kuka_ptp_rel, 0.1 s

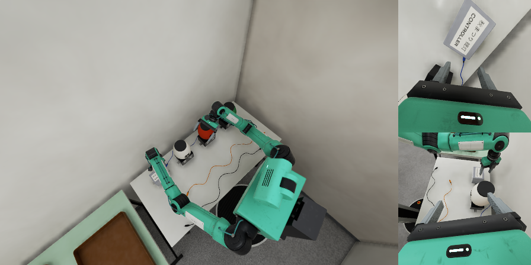R joints 50 28 -17 112 -94 101 -35, 561 -135 1175, 13 73 -67, 98 -1 18, 110. L joints 61 8 -36 53 35 -104 -56, 770 158 924, 1 0 -100, 98 19 1, 68. Torso joints 680. Base. Camera 210 264 2202, 32 -34 -88, -81 -59 -7

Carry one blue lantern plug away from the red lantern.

L: PTP_REL {A1 -0.08, A2 -1.41, A3 -0.46, A4 -3.04, A5 -0.54, A6 2.44, A7 -0.30}
L: GRIP(36.9)
